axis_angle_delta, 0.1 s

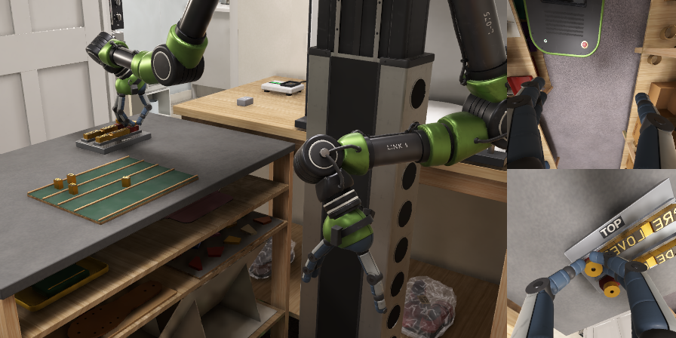R -5 -736 61, 1 1 -100, 93 -38 0, 14, tips 0 -17 143, 12 6 143, -12 22 147. L 223 189 -15, 0 0 -100, 0 100 0, 126, tips 0 75 145, 12 -74 147, -12 -74 147. Base. Camera 955 643 533, -69 -63 -36, -68 74 0

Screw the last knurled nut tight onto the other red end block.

right position: 0.0 -0.1 0.0; rotation: 0.50 0.82 0.27 0.1; gripper: 2.4; thumb: 0.0 -0.5 0.0; index: 0.0 1.0 0.1; middle: 0.0 0.4 0.0
left position: 0.0 0.0 0.0
base: 0.0 0.0 0.0
